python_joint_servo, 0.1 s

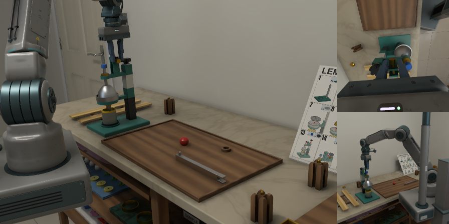R joints -74 29 -32 83 16 71 115, 396 432 283, 1 1 -100, -96 -27 -1, 26. Torso joints 575. Camera 77 -929 486, 34 89 -30, 93 -37 -6
arm.servo_j([-1.286, 0.512, -0.552, 1.455, 0.275, 1.243, 2.002])
arm.gripper.move(0.026)
torso.move(0.575)

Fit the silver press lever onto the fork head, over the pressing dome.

arm.servo_j([-1.279, 0.498, -0.555, 1.480, 0.270, 1.231, 1.989])
arm.gripper.move(0.032)
